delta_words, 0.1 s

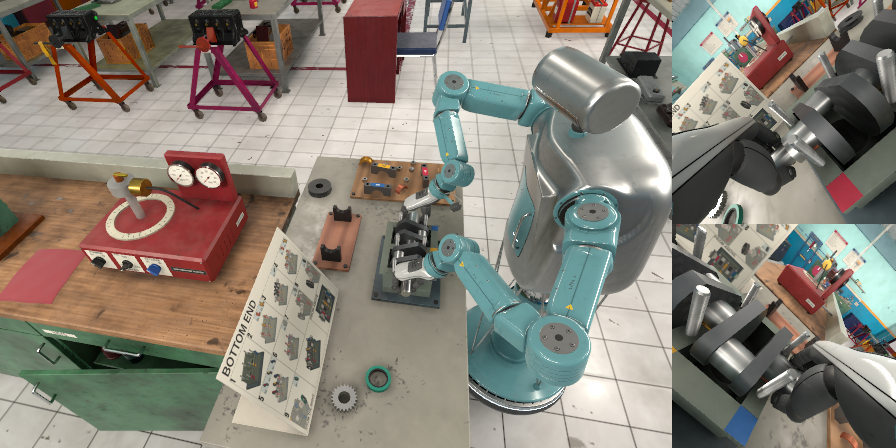R 184 870 871, 1 100 0, -98 1 21, 9, tips 16 39 122, 23 66 124, 6 59 124. L 128 866 618, 0 100 0, 98 0 -21, 0, tips 16 -43 122, 24 -58 124, 5 -50 123. Base. Camera 938, -5 70 71, 100 7 0

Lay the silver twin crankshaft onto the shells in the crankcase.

R right 2 up 5 tipaway 0 close 9t504529485i498485495m499489494 L right 2 up 3 tipaway 0t504471484i497515494m500513492 B500500500
